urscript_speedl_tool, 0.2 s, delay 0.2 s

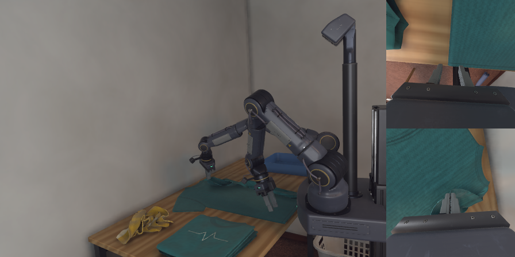R 46 548 1708, 3 94 33, -40 -29 87, 2. L 312 573 1285, 28 94 -20, 59 0 81, 40. Base. Camera 1404, -1 15 99, 100 8 0

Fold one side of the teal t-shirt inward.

speedl(in_tool([0.049, -0.030, 0.032, -0.04, -0.13, -0.25]), a=5) # right
rq_move(255) # right
speedl(in_tool([0.000, 0.000, 0.000, 0.00, 0.00, 0.00]), a=5) # left
rq_move(162) # left
set_base([0.000, 0.000, 0.00])
